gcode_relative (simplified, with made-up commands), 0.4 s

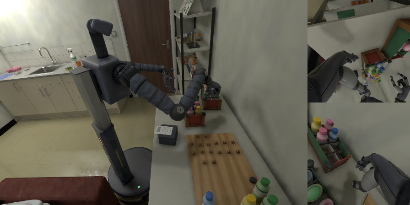R 556 -465 995, 0 0 -100, 92 -40 0, 39, tips 15 20 125, 24 74 125, 6 74 126, -10 40 66, -21 39 60. L 575 -94 972, -28 -96 7, 9 5 99, 96, tips 15 12 123, 21 -106 124, 4 -106 125, -13 -107 122, -28 -104 102. Base. Camera -310 -907 1572, 51 67 -54, 73 -67 -13

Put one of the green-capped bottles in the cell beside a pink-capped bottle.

T1 G91 G1 X-50.5 Y-78.0 Z27.7 A-0.3 B-0.3 C-16.3 S39.5
